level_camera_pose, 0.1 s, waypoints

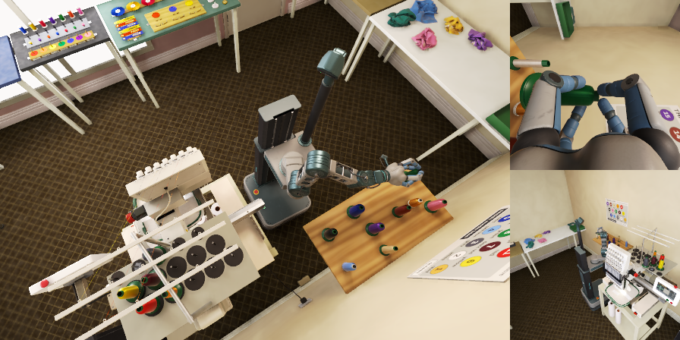R 785 1085 440, 99 3 17, 14 -70 -70, 36, tips 0 -35 157, 19 0 151, 0 20 152, -37 0 158. Base. Camera 1338, 1 93 38, 100 -1 0
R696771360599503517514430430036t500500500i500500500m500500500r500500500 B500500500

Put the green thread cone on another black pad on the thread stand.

R688766352599504517514429431022t500512496i499500499m498498499r520500493
